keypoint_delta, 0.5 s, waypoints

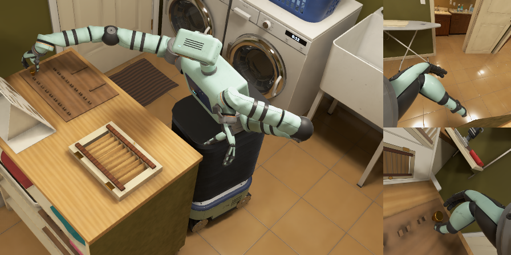R -612 1453 1629, 0 100 0, -92 0 40, 43, tips 13 11 104, 20 68 105, 5 67 105. L 207 1249 1013, -59 69 -41, -73 -25 63, 81, tips 13 10 103, 18 -89 104, 3 -89 105. Base. Camera 1505, 7 74 67, 100 -10 0

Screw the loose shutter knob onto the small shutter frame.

R499517499494499504507499498t500505500i500495500m500495500 L500500500500500500500500500 B500500500
